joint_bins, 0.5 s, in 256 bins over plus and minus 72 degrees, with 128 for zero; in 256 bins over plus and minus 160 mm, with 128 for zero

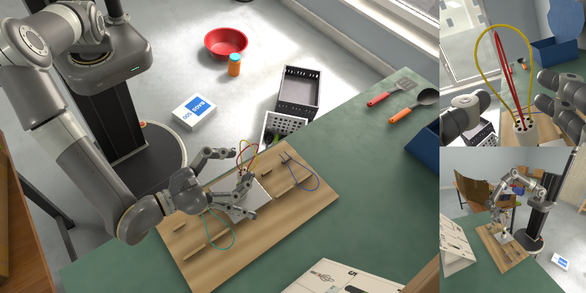R joints 36 60 27 88 36 95 -59, 677 99 206, 13 99 -1, 94 -13 -32, 50, tips 0 -38 176, 30 36 178, 0 36 178, -30 125 157. Torso joints 733. Base. Camera 930 -173 841, -43 36 -83, 62 78 2

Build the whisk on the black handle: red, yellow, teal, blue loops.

127 116 129 123 129 133 141 85 128 128 128 128 128 128 128 128 128 128 128 128 128 128 128 128
